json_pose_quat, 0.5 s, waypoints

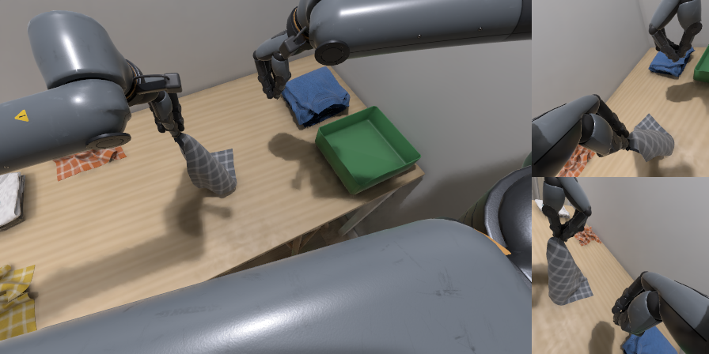R 494 -140 282, -15 -2 -99, 85 51 -14, 0, tips 16 42 122, 24 52 125, 6 51 125, -13 51 121. L 457 74 278, -17 -3 -99, -97 20 16, 0, tips 15 -38 124, 24 -51 125, 6 -51 125, -13 -48 121. Base. Camera 111 -17 661, 44 -12 -89, -26 -96 0
{"right": {"position": [0.494, -0.140, 0.282], "rotation": [0.062, -0.492, -0.867, 0.048], "gripper": 0.000, "thumb": [0.016, 0.042, 0.122], "index": [0.024, 0.052, 0.125], "middle": [0.006, 0.051, 0.125], "ring": [-0.013, 0.051, 0.121]}, "left": {"position": [0.457, 0.074, 0.278], "rotation": [0.074, 0.630, -0.772, -0.043], "gripper": 0.000, "thumb": [0.015, -0.038, 0.124], "index": [0.024, -0.051, 0.125], "middle": [0.006, -0.051, 0.125], "ring": [-0.013, -0.048, 0.121]}, "base": [0.000, 0.000, 0.000]}

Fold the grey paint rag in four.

{"right": {"position": [0.460, -0.141, 0.291], "rotation": [0.076, -0.489, -0.866, 0.062], "thumb": [0.016, 0.043, 0.121], "index": [0.024, 0.051, 0.124], "middle": [0.006, 0.051, 0.124]}, "left": {"position": [0.423, 0.069, 0.288], "rotation": [0.088, 0.624, -0.775, -0.054], "thumb": [0.021, -0.070, 0.111], "index": [0.022, -0.033, 0.117], "middle": [0.006, -0.042, 0.120], "ring": [-0.012, -0.048, 0.121]}}
